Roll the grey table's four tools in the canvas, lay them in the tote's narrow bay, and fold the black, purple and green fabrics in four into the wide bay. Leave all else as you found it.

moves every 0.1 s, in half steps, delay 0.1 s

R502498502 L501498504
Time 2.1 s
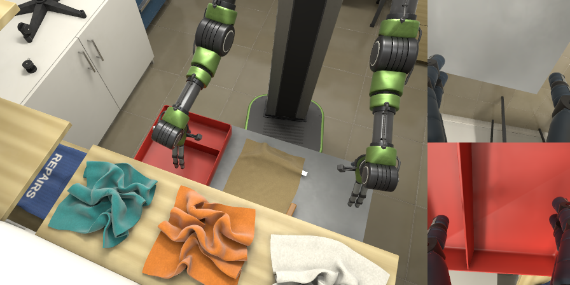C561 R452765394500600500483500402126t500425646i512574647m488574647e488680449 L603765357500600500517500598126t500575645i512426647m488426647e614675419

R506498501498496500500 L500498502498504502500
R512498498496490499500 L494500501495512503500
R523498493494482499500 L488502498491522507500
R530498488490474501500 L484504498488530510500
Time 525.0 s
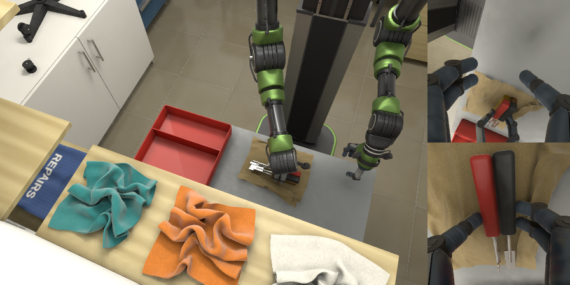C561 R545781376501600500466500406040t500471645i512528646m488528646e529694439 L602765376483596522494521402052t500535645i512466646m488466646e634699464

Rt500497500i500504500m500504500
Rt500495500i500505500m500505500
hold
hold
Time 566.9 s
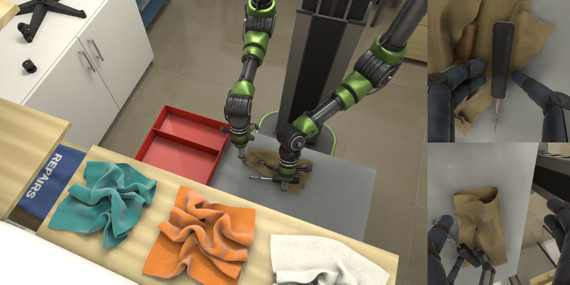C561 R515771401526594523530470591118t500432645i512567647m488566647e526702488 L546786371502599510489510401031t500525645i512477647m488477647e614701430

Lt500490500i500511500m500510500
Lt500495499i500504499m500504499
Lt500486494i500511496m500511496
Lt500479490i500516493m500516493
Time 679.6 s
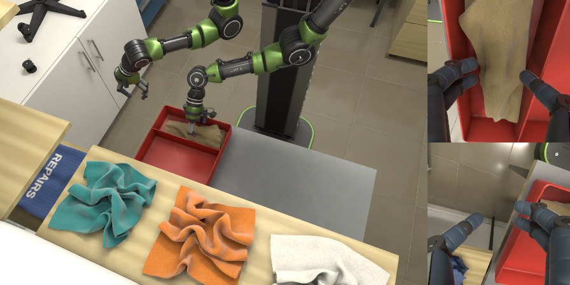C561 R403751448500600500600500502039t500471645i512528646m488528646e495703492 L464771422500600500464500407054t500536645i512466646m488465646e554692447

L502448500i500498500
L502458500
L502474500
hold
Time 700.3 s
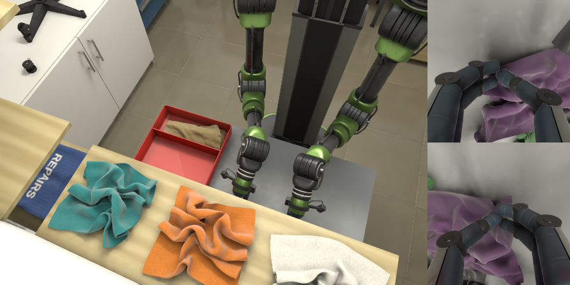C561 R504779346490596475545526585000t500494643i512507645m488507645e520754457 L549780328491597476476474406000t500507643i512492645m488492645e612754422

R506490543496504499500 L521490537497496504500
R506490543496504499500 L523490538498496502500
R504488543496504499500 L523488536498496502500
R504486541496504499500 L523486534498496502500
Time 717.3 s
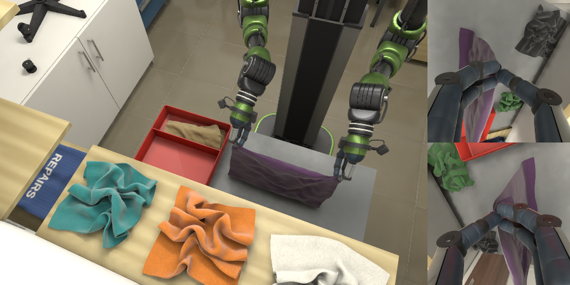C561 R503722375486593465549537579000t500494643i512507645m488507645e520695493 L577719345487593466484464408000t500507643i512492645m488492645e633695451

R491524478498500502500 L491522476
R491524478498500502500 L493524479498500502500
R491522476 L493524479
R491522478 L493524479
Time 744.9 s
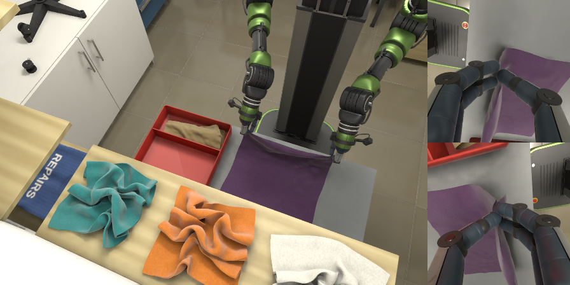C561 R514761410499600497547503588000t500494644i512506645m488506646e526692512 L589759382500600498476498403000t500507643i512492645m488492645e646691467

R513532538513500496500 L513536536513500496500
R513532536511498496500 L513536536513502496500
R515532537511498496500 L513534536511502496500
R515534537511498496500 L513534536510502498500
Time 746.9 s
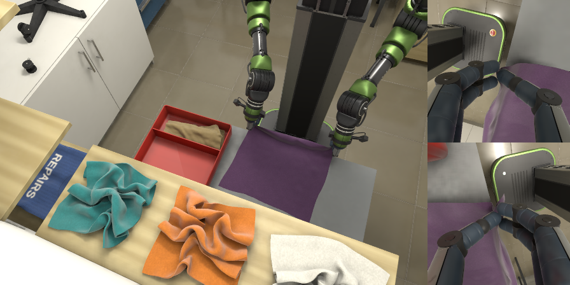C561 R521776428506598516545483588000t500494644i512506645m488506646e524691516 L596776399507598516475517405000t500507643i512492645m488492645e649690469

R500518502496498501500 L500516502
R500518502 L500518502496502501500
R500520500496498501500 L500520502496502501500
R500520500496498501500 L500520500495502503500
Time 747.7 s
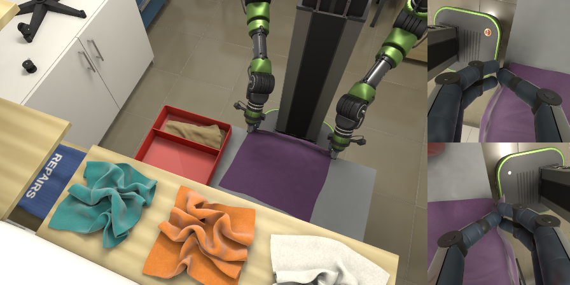C561 R520783427504599511543488590000t500494644i512506645m488506646e524691516 L595783398504599511472512405000t500507643i512492645m488492645e649690469

R497518493490496502500 L497518493489504504500
R497516492487496504500 L497516492487504504500
R497514492487496504500 L497514492487504504500
R497512492489496504500 L497512492489504504500
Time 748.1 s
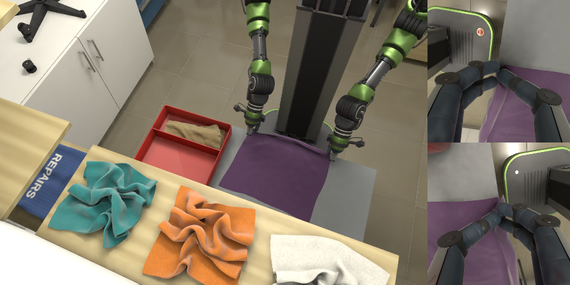C561 R520786426502600505541495591000t500494644i512506645m488506646e524691516 L595786396502600505469505405000t500507643i512492645m488492645e649690469

R497508493492496503500 L497508493492504503500
R499504496
L500502498498500502500
L500500500
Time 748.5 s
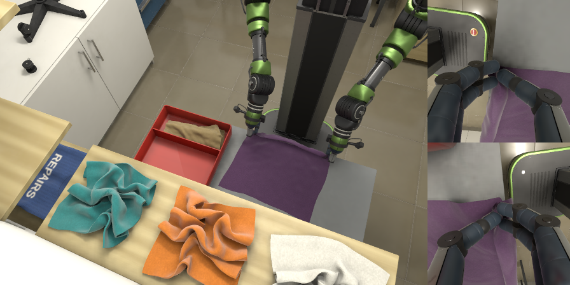C561 R519787424500600500539499592000t500494644i512506645m488506646e524691516 L594787395501600500467500406000t500507643i512492645m488492645e650690469

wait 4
R500500500
R500502500
hold
hold
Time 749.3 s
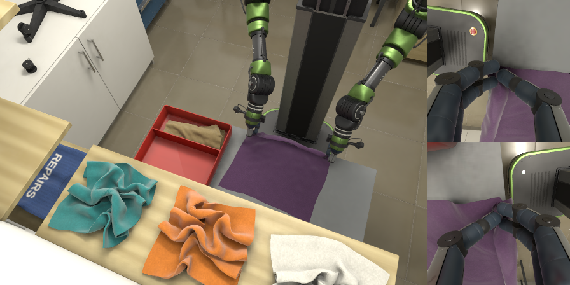C561 R519788424500600500539500592000t500494644i512506645m488506646e524691516 L594788395500600500468500405000t500507643i512492645m488492645e650690469

hold
R501498504 L501498504
R503498507t500502499i500499499m500498499 L503498507t500499500i500501500m500501500
R504498511496500501500t500495501i500505501m500504500 L502498510496500501500t500505501i500496501m500496501
R504498511492500503500t500492501i500506501m500506500 L502498510493500503500t500509502i500493502m500493502
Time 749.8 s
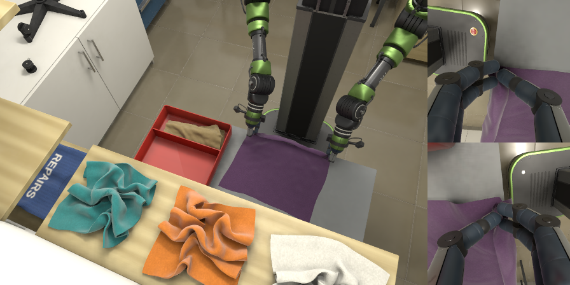C561 R520788425500600500539500592000t500494644i512507645m488507646e523691516 L594787396500600500468500405000t500507643i512492645m488492645e650690469

R504498511489500504500t500487502i500511502m500511501 L502498510490500502500t500512502i500490502m500490502
R503498508489500504500t500493501i500505501m500506501 L505498509490500502500t500507501i500494501m500494501
R503498508489500504500t500492500i500508500m500508500 L505498509490500502500t500507500i500493500m500493500
R503498508489500504500t500496500i500504500m500504500 L503500508489500504500t500504500i500496500m500496500
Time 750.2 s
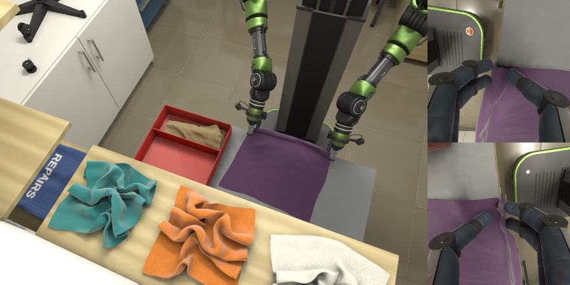C561 R520787426498600494539506592014t500484645i512515647m488515647e521689519 L595787397498600494468494406016t500517645i512484647m488484647e653689470

R503500508489500504500t500493500i500507500m500507500 L503500508489500504500t500506500i500494500m500494500
R503500508490500502500 L503500508489500504500
hold
Rt500499500
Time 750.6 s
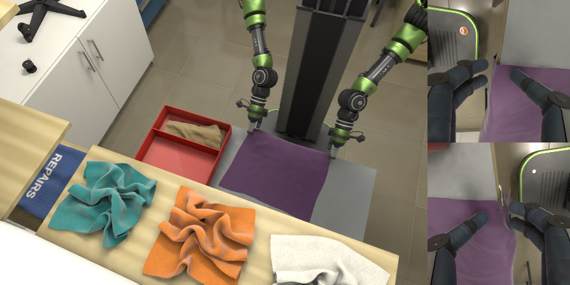C561 R521787428495599488539513591027t500477645i512521647m488522647e519688522 L595787399495599488468487406028t500523645i512478647m488478647e657687471

hold
hold
hold
hold
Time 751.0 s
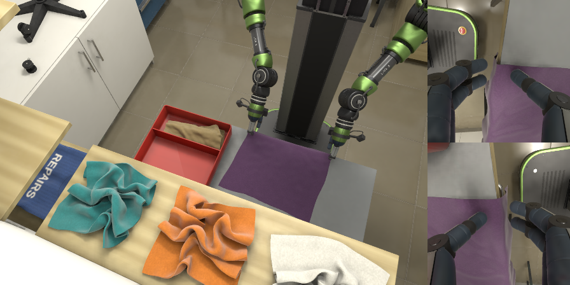C561 R521787428495599487539514591029t500476645i512522647m488522647e518688523 L595787399495599487468486406029t500524645i512478647m488477647e658687470

hold
hold
hold
hold
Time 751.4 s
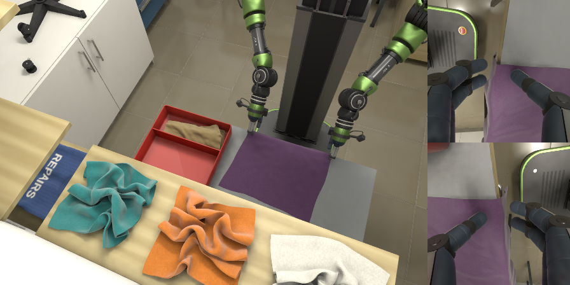C561 R521787428495599487539514591029t500476645i512522647m488522647e518688523 L595787399495599487468486406029t500524645i512478647m488477647e658687470

hold
hold
hold
hold
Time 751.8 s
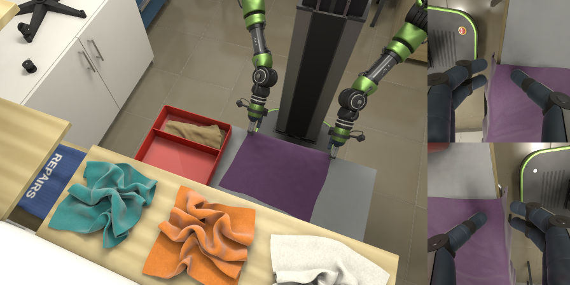C561 R521787428495599487539514591029t500476645i512522647m488522647e518688523 L595787399495599487468486406029t500524645i512478647m488477647e658687470

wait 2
R497506504500496502500t500498500i500502500m500502500 L498508502500504500500t500502500i500498500m500498500
R495514507500494502500t500496500i500504500m500504500 L497514504500508500500t500504500i500495500m500496500
R495518509t500496500i500504500m500504500 L499518506i500496500m500496500
R497516508t500497500i500504500m500504500 L499516506t500504500i500496500m500496500
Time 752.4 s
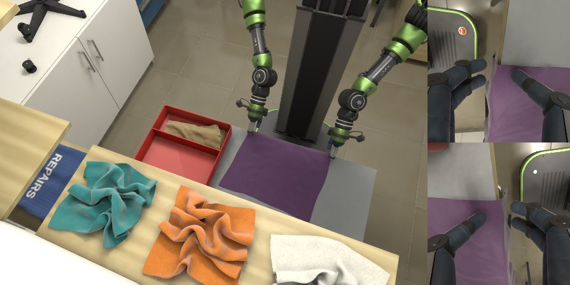C561 R520788428495599487537514592032t500475645i512524647m488524647e519688523 L595788399495599487466486407032t500525645i512476647m488476647e658687470

R498512500t500496500i500504500m500504500 L499512504498502500500t500503500i500497500m500496500
R497506493498498500500t500496500i500504500m500504500 L498506498t500504500i500496500m500496500
R495506491498498502500t500494501i500504500m500504500 L499504496498500500500t500505501i500496500m500496500
R496506489t500493501i500504500m500503500 L497504493t500507501i500496500m500497500
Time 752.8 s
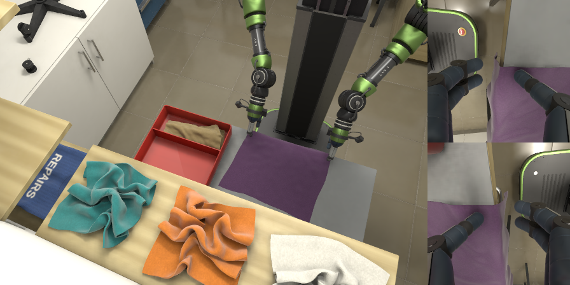C561 R520790429495599486536515592040t500472645i512528647m488529647e519688522 L595790400495599486464485408040t500528645i512472647m488471647e657688469

R496506487t500492501i500504500m500504500 L497504493498500502500t500508501i500496500m500496500
R496506487498500500500t500492500 L499506494t500508500
R496506487t500492500i500504500m500504500 L499506494498500500500t500508500i500496500m500496500
R496506487498500502500t500492500i500504500m500504500 L499504492498500500500t500508500i500496500m500496500
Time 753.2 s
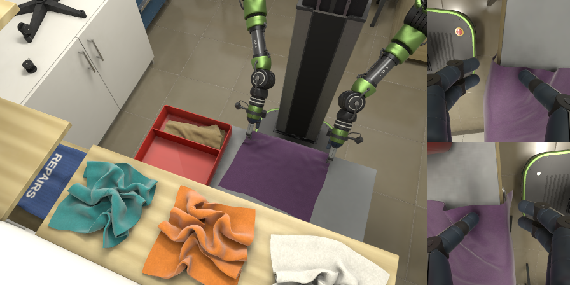C561 R519790427494599485535516592051t500465645i512533647m488533647e520688521 L595790399494599485464483408051t500535646i512467647m488467647e657688469

R496506487t500493500i500505500m500505500 L497504492t500507500i500496500m500496500
R496504487t500493500i500505500m500506500 L497504492498500502500t500507500i500495500m500495500
R496504489498502500500m500504500 L497504493
R496504489 L499502494498500502500m500497500
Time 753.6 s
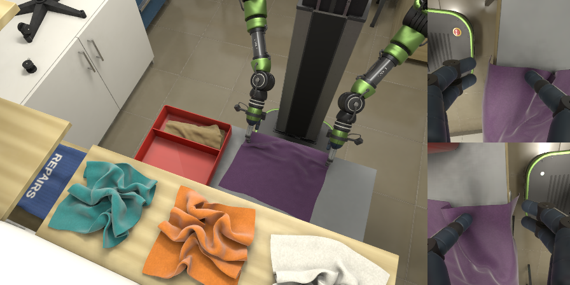C561 R518791425493598483535518592064t500456645i512537647m488537647e521689520 L594791397494598483464482408063t500543645i512463647m488463647e656688469

R497502492498500500500t500499500 L499502496
Rt500501500 Lt500499500
Rt500502500
Rt500503500 Lt500498500
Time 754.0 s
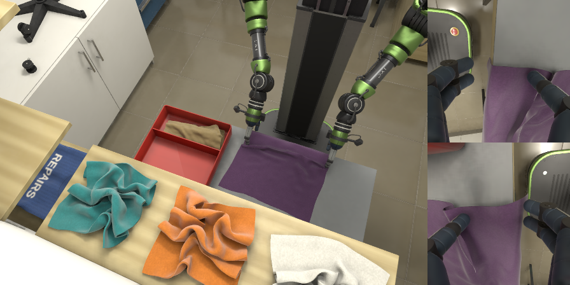C561 R518791423493598482535519592068t500454645i512539647m488539647e522690519 L594791396493598482464481409068t500546645i512461647m488461647e655689469

Rt500503501i500501500 Lt500497500
Rt500504501
Lt500496501
Rt500504500
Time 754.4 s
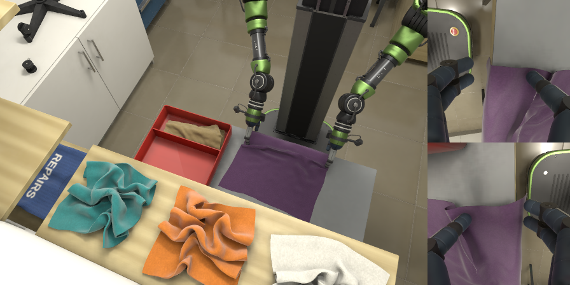C561 R518791423493598482535519592066t500456646i512540647m488539647e522690519 L594791396493598482464481409066t500544645i512461647m488461647e655689469

Rt500504500 Lt500496501
Rt500504500 L500502502t500496500
Rt500504500
Rt500502500i500502500m500503500 Lt500499500i500497500m500497500
R500504500t500501500 L500502498
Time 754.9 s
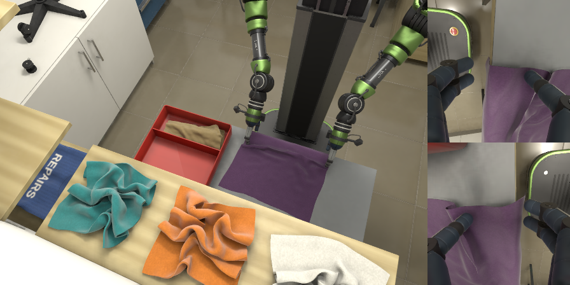C561 R518791423493598482535520592064t500458646i512540647m488539647e522690519 L594791396493598482464480409064t500541646i512461647m488461647e656688469

R498504498t500499500i500503500m500504500 L499502494t500501500i500496500m500497500
R497504495t500498500i500503500 L497504492t500503500m500497500
R497504493t500497500i500503500 L495504491t500504500
R497504493t500495500i500504500m500503500 L497504492t500506500i500497500m500496500
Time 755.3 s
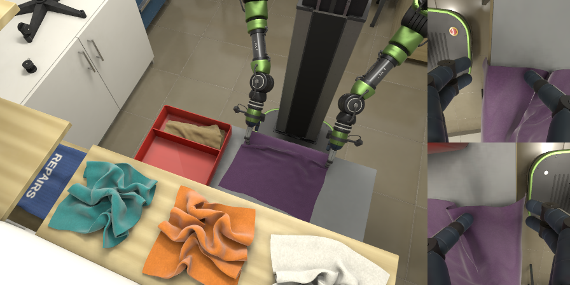C561 R517791422493598482535520592067t500458646i512542647m488543647e522690519 L594791396493598482464480409067t500542646i512457647m488458647e655689469

R499504494t500494500 L497504492t500506500m500497500
Lt500505500
R500504498t500496500
Lt500502500
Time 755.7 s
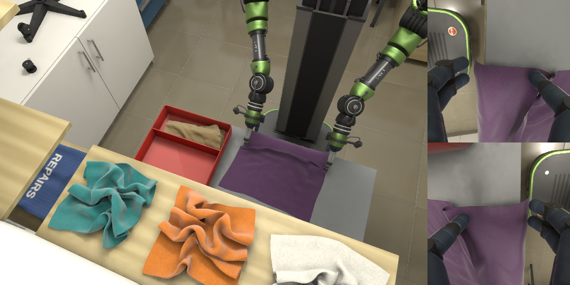C561 R517791421493598482535519592076t500453645i512546647m488545647e522690518 L593791394493598482464481409076t500548645i512455647m488454647e654689469

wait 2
Rt500501500 Lt500499500
hold
R499502504498500502500t500507500i500495500m500495500 L502500500498498500500t500493500i500505500m500505500
R499500510493500503500t500511500 L501500504492498501500t500489500
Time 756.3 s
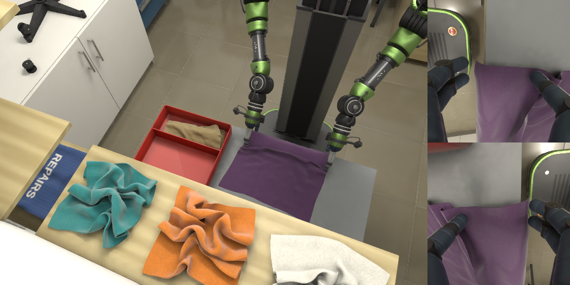C561 R517791421493598482535519592077t500451645i512546647m488545647e522690517 L593791394493598482464481409078t500549645i512455647m488454647e653689468

R499498518485500506500t500506500 L505498509485500504500t500495500m500505500
R500496524478502509500t500505500i500495500m500495500 L506498511476500509500t500495500i500505500m500505500
R504498527472500512500t500503500i500495500m500496500 L508498513472500510500t500499500i500501500m500501500
R504500525468500511500t500507500m500496500 L504500515468500511500t500493500i500505500m500504500
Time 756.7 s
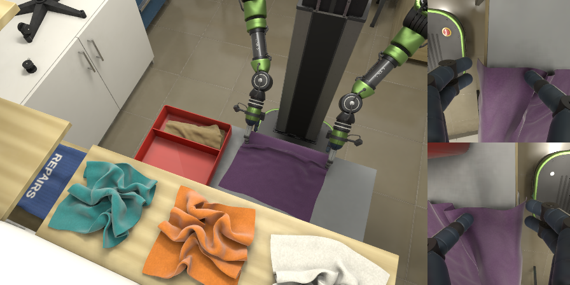C561 R517791424490596475535527590065t500459645i512541647m488541647e520689520 L594791395491596474466473410065t500542645i512459647m488459647e657688468

R505504519466498511500t500502500m500498500 L504502515468500513500t500498500i500502500m500502500
R506506515466500511500t500505499i500495499m500495499 L504506515468502513500t500492499i500507499m500507499
R508510513466500511500t500499500i500499500m500499500 L504510513468502513500t500501500i500501500m500501500
R506512511468500511500 L502512512468500513500t500501500
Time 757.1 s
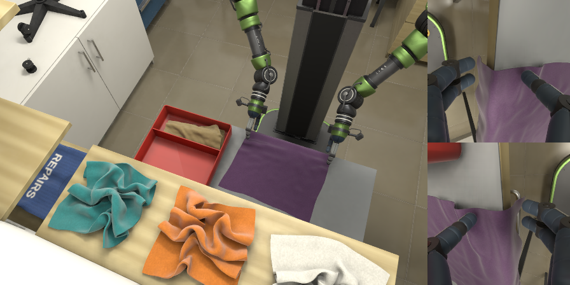C561 R517792427483588457532547583056t500463645i512537647m488537647e508688520 L595791397484589457468454417057t500537645i512463647m488463647e664688459

R505512509468500511500i500502500m500502500 L502512510468500513500
R503512507468500511500m500501500 L501512506468500511500m500499500
R500510502470500512500 L500510500468500509500
R495508491474500510500 L495508491475498508500
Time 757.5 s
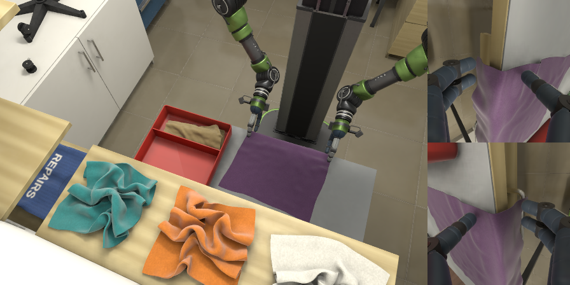C561 R518793429477577440528564571057t500462645i512537647m488537646e498690504 L595793399476577440473436428057t500538645i512464647m488463647e661690440

R494504485483500508500 L494504485481498505500
R494502485 L496502485
R496500489 L498502490
hold
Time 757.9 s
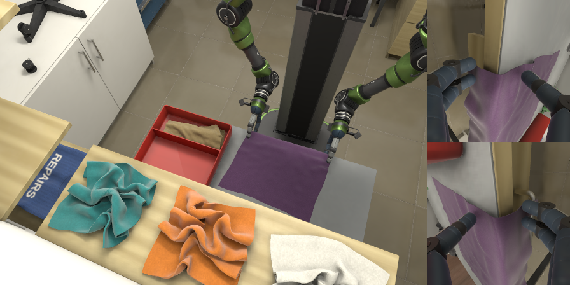C561 R517794426474568431524574563057t500462645i512537646m488537646e503693497 L594794396474567431476426437058t500538645i512464647m488463647e652693439

L498500498
hold
hold
hold
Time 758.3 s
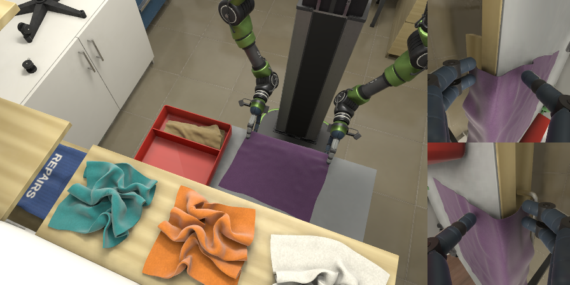C561 R517794426473567431524574563057t500462645i512537646m488537646e505693499 L594794396474567431476426437058t500538645i512464647m488463647e652693440

hold
hold
R506498513 L504498515502500500500
R510494526504500499500 L510494526506500499500
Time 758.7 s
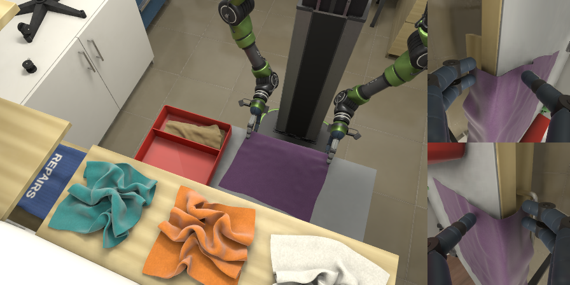C561 R517794426473567431524574563057t500462645i512537646m488537646e505693499 L594794396474567431476426437058t500538645i512464647m488463647e652693440

R512482530515500494500 L512480530515500494500
R507468523527502492500 L511466522526500490500
R502454510532502489500 L502454510532500489500
R500448500530500488500 L500448500532500489500
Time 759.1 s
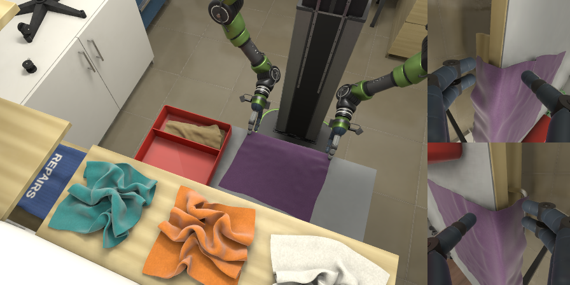C561 R519791430476575439527566570057t500462645i512537646m488537646e495691498 L596791400477575438473434430058t500538645i512464647m488463647e659691434

R498446490528500488500 L496446489528500490500
R494448483526498490500 L495448481525502492500
R490448474526498490500 L492450475525502492500
R487448468528500490500 L489448466528500490500
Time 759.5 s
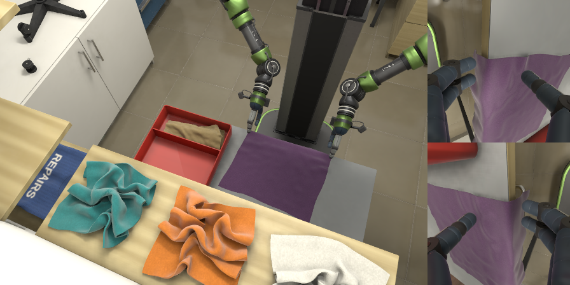C561 R518782428481587454531550581057t500462645i512537646m488537646e498685520 L595782398483587453469450419058t500538645i512464647m488463647e671685452

R484444457528500488500 L484444457530500490500
R481444449528500488500 L477444448529500492500
R481446441524498489500 L472446441525502492500
R480456432519498493500 L467456436519502493500
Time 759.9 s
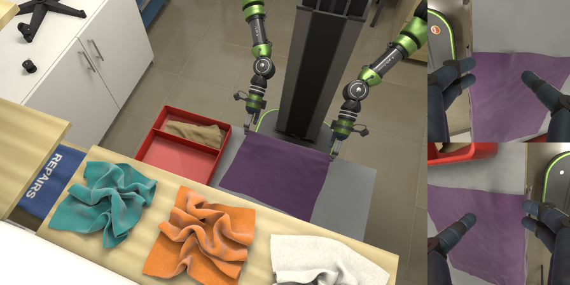C561 R515773422488595470535532588057t500462645i512537646m488537646e517684529 L592773392489595470467468411058t500538645i512464647m488463647e664684472

R478468428515498494500 L465468434515502494500
R477478426513498496500 L463478434513502496500
R477482426511498496500 L464482432510502498500
R478484428511498496500 L464484432510502498500
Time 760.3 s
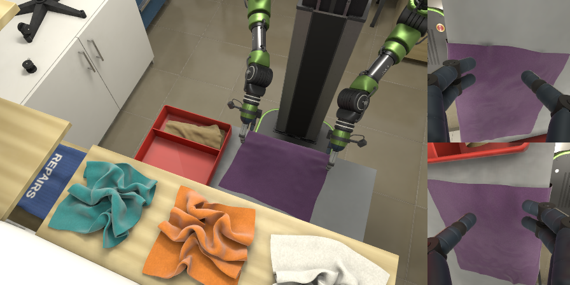C561 R511767409491597479535523591057t500462645i512537646m488537646e526689520 L586767380492597479465477409058t500538645i512464647m488463647e652689471

R478482428508500497500 L464482432509500495500
R478482428508500497500 L462482432509500495500
R479482426508500497500 L461482434509500495500
R477482426510500498500 L462482432508500497500
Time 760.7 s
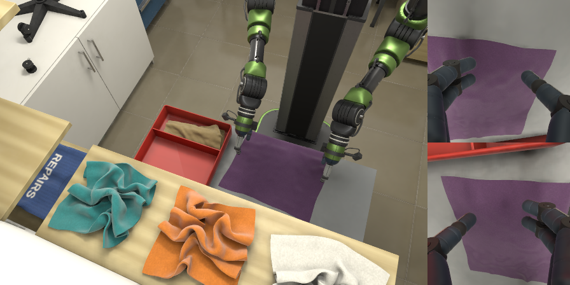C561 R507765396494599484536517592057t500462645i512537646m488537646e527693507 L579764368494599484464483408058t500538645i512464647m488463647e641694461

R478482428508500497500 L463482434508500497500
R481484441508500497500 L470484445507500497500
R486488456 L478488458506500499500
R492490475502500498500 L489492478
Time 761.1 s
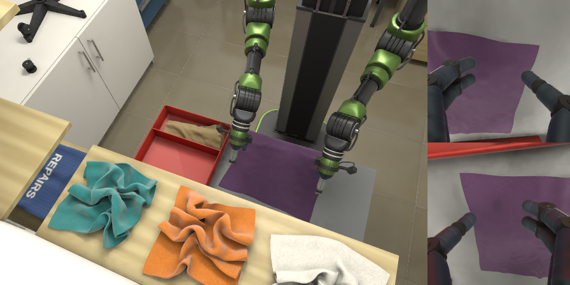C561 R503762384496599490536511593057t500462645i512537646m488537646e526696492 L573762357496599489464489407058t500538645i512464647m488463647e632696450

hold
hold
R502498502 L500498502
hold
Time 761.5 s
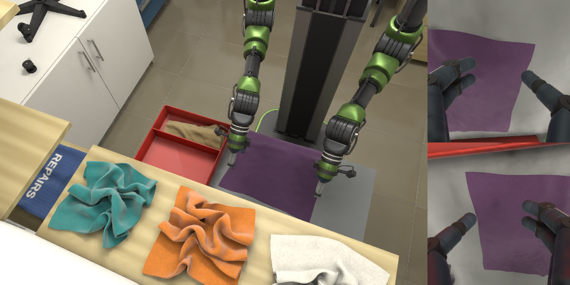C561 R502761382496599490536510593057t500462645i512537646m488537646e525696488 L572761355496599490464490407058t500538645i512464647m488463647e630696447

hold
R500508500e500508498 L500508500e500508498
R500522502e500524498 L500522502e500524500
R502542502e500540498 L502540502e500540500
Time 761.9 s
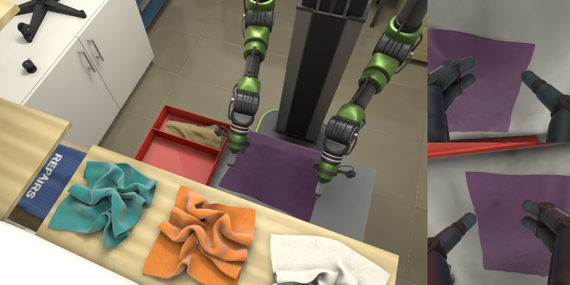C561 R502762382496599490536510593057t500462645i512537646m488537646e525697488 L571762355496599490464490407058t500538645i512464647m488463647e630697446

R502556502e500550498 L501554504e498550498
R502560502e500552498 L502560502e498552498
R500556502e500552498 L500558502e498552498
R500552502e500552498 L500552500e498552498
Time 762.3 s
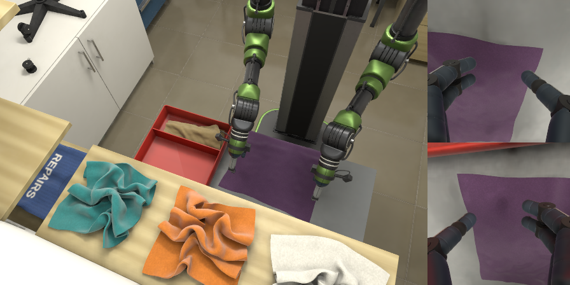C561 R503772382496599490536511593057t500462645i512537646m488537646e525704488 L572772355496599491464490407058t500538645i512464647m488463647e630704446

R500544502e500552500 L500542502e500552500
R502528502e500544500 L502528502e500544500
hold
hold
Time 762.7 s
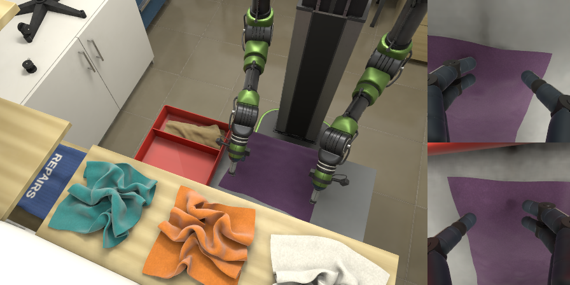C561 R502779382496599490536510593057t500462645i512537646m488537646e525713488 L572779355496599490464490407058t500538645i512464647m488463647e630713447

hold
hold
hold
R496502497502502500500 L497502495500498498500
R493506493504502499500 L494504489502498498500
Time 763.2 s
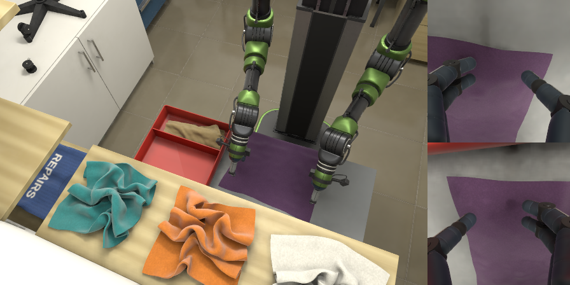C561 R503779382496599490536510593057t500462645i512537646m488537646e525714488 L572779355496599490464490407058t500538645i512464647m488463647e630714447

R490510488507504497500 L490508482506496499500
R486512486508506497500 L487512476508496497500
R484512484508506497500 L486514474508494497500
R484512484508506497500 L486512474507494497500
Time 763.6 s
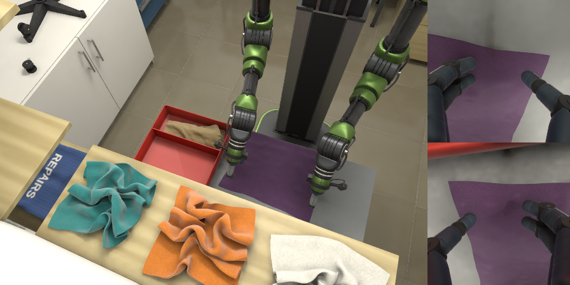C561 R500781380498600494539506592057t500462645i512537646m488537646e525714484 L570781351498600494466494406058t500538645i512464647m488463647e627714442

R486516486508506497500 L486512474507494497500
R490518488507506497500 L487514476507494497500
R491522491 L491520480506496499500
R495522495502502498500 L494524487
